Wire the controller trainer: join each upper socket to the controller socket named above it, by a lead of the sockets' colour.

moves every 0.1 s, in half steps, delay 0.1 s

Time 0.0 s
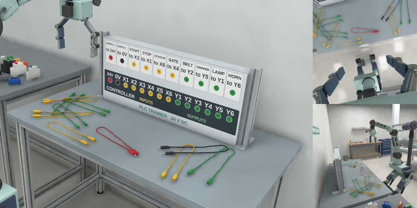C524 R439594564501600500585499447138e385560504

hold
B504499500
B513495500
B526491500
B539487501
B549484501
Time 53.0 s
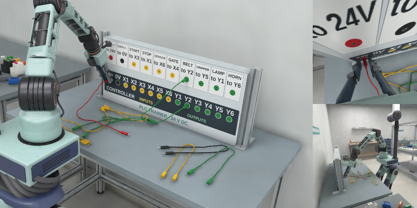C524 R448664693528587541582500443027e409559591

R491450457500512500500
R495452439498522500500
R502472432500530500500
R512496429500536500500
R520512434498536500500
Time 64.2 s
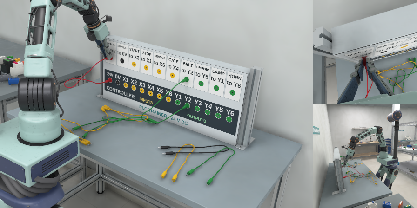C524 R448634692528588539582499443011e409551583

hold
R505498507502500498500
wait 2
R507498507
R509498511
R513498514
R514498518
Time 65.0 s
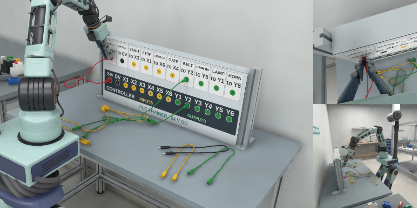C524 R448634692528588539582499443011e409550582

R516498522
R519498524
R521498529
R523498531
R525498531
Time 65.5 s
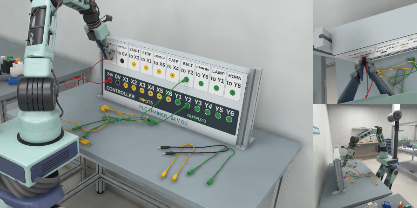C524 R448634692528588538582499442011e410551584

R526496533506500497500
R525496529
R516496516
R509496505506500497500
R508496503
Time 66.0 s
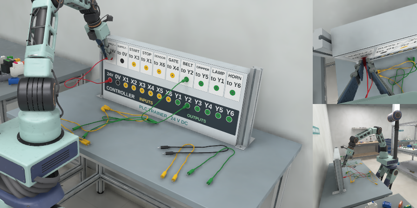C524 R448634693527589537582499442011e410551584

hold
hold
R500500500500500500500
hold
hold
hold
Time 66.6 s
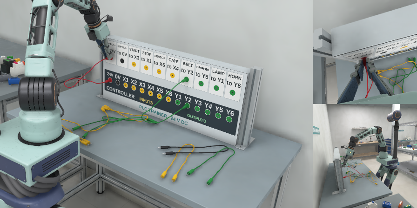C524 R448634693527589538582499443011e410551583

R500500500500500500516
hold
hold
hold
R500498498
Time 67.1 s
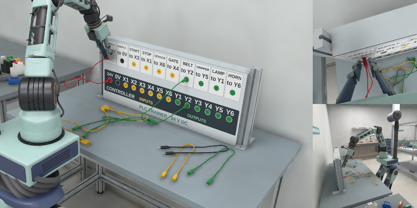C524 R448634693527589538582499443027e410551583

R499480492502500498500
R496458481502498496500
R494450461502488498500
R496458445502478500500
R507492438502470500500
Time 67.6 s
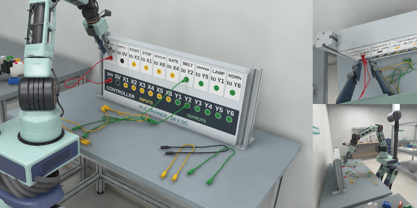C524 R448626687526587541585499447027e409545577

R517528444500464500500
R518552452500462500500
R515558457500462500500
R508562463502464500500
R504566468502462500500
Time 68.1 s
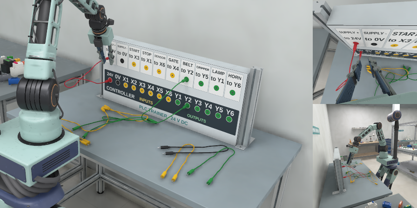C524 R451636673512587548598499478027e419537563

R501568472500462500500
R499566476500462502500
R497570477500462502500
R499570478502462500500
R496568479502462500500
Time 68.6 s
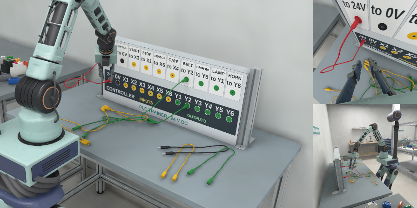C524 R451655666494586550599500512027e435539563

R494570481502462500500
R494572485502462502500
R493574487502464502500
R494576495500474500500
R492572503500486500500
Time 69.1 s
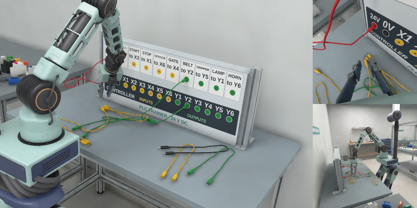C524 R450674662477586546590500545027e457551567

R491558505500494500500
R498536504
R498516502
R498506502
hold
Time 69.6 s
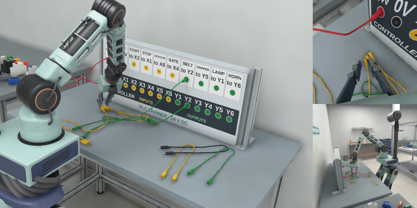C524 R448685663475586545588500548027e464560572

R500500500
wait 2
R505506489498506500493
R510512479498510500500
R513514477498510500500
R510512481498508500500
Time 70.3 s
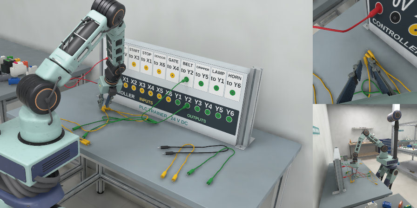C524 R449687661477586545589500545020e464559572

R507514491498506498500
R500516496
R500516500500500500500
R500514500
R500510500
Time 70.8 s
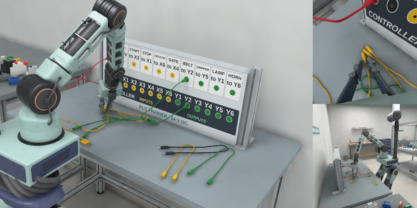C524 R451691658480587546591500541020e465560572

hold
hold
hold
hold
R500500500500500500480
hold
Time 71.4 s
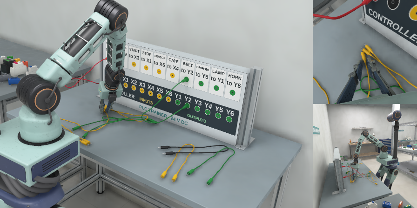C524 R451692658479587546591500541020e466562572

hold
hold
hold
hold
hold
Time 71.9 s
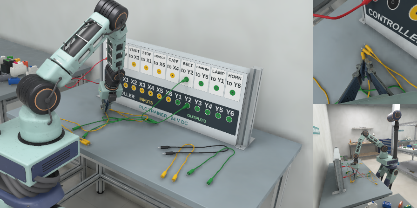C524 R451692658479587546591500541003e466562572

R498500498
R497498494
R493498487
R488500483
R486500480
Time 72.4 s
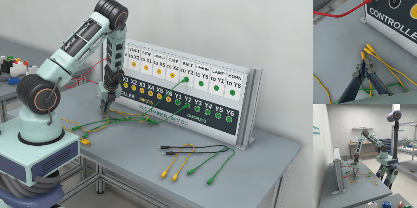C524 R450692656479586546591500541003e466561571

R488500481
R490500485
R491500491
hold
R500500498
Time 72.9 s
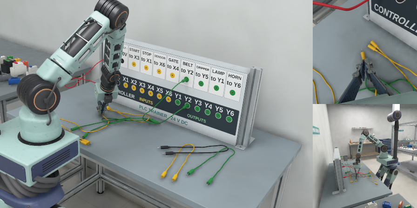C524 R447692652479587546591500541003e467560569

hold
hold
R500500500500500500522
hold
hold
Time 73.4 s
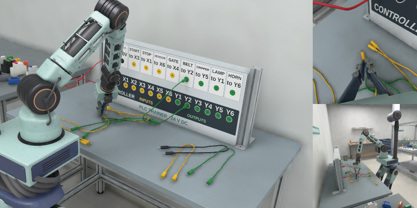C524 R447692652479587546591500541008e467560569

hold
hold
hold
R500500502
R495500507
R492502515
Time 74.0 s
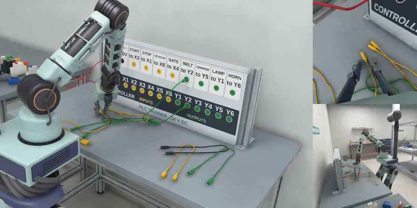C524 R447692652479587546591500541028e467560569

R490502521
R489500523
R492500517
R495504507
hold
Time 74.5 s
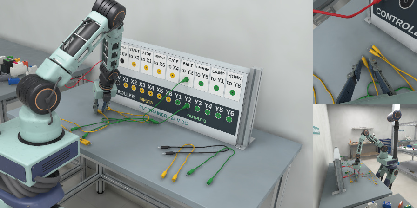C524 R444692657479587546591500541028e464560573

hold
hold
R500502502500486500500
R502502502500472500500
R504502502500466500500
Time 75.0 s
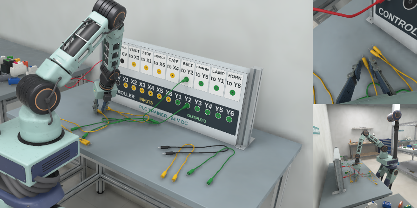C524 R444692658477587544588500547028e464561573

R504502502500466500500e511516505
R502502502500478500500
hold
hold
R498500500500500500472
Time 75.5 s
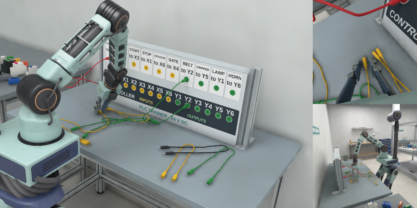C524 R445692658469587539578500563028e467564574

hold
hold
hold
hold
hold
